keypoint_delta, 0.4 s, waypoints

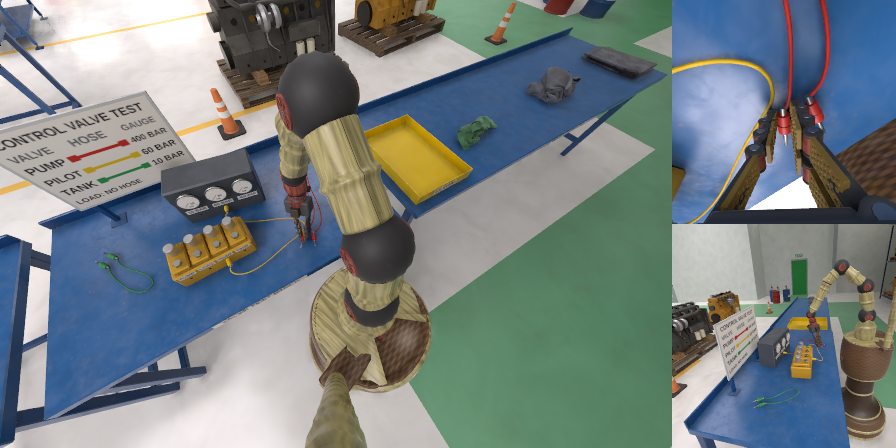R -128 799 416, 2 96 -28, 97 -9 -23, 15. Base. Camera 823, 0 87 50, 100 0 0

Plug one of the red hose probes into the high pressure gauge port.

R499440500509498497479502503 B500500500
